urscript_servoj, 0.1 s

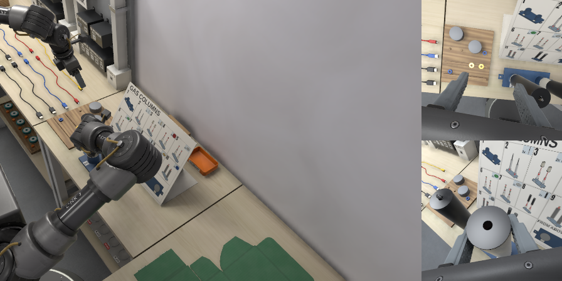R joints 123 3 -108 120 -41 -25 -23, 476 118 262, 49 59 -64, 77 -64 0, 50. L joints 149 48 -125 114 -78 25 -31, 485 371 332, 26 0 -97, 0 -100 0, 69. Torso joints 657. Camera 117 -787 1255, 48 51 -72, 80 -58 13
servoj([2.1498, 0.0530, -1.8771, 2.0958, -0.7088, -0.4396, -0.4083]) # right
rq_move(140) # right
servoj([2.5930, 0.8459, -2.1895, 1.9948, -1.3578, 0.4282, -0.5328]) # left
rq_move(94) # left
set_torso([0.657])

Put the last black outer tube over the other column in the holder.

servoj([2.1081, 0.0420, -1.8969, 2.1036, -0.7037, -0.4899, -0.4219]) # right
rq_move(166) # right
servoj([2.5938, 0.8465, -2.1891, 1.9967, -1.3580, 0.4283, -0.5314]) # left
